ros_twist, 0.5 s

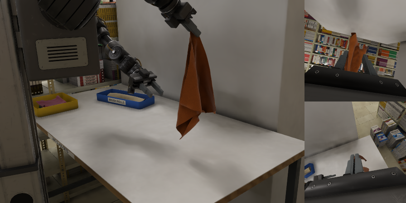R 481 -18 438, 72 14 -68, 19 -98 -1, 2. L 395 173 194, 28 -86 -42, 95 31 0, 44. Base. Camera 22 -938 514, 29 91 -29, 95 -32 -4

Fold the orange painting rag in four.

right_twist: {linear: {x: 0.001, y: -0.002, z: -0.001}, angular: {x: 0.00, y: 0.01, z: -0.53}}
right_gripper: {position: 0.000}
left_twist: {linear: {x: 0.000, y: 0.000, z: 0.000}, angular: {x: 0.00, y: 0.00, z: 0.00}}
left_gripper: {position: 0.044}
cmd_vel: {linear: {x: 0.000, y: 0.000}, angular: {z: 0.000}}
